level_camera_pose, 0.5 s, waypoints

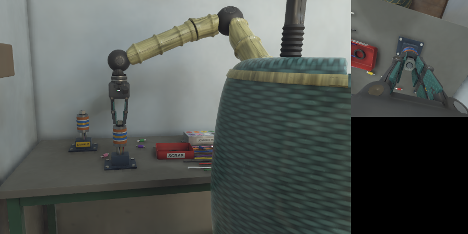R -221 233 1082, 0 100 0, -98 0 -18, 24. Base. Camera 433, 1 20 98, 100 -3 0
R445558521500600500402500482024 B500500500

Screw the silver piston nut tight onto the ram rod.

R445558520500600500417500556039
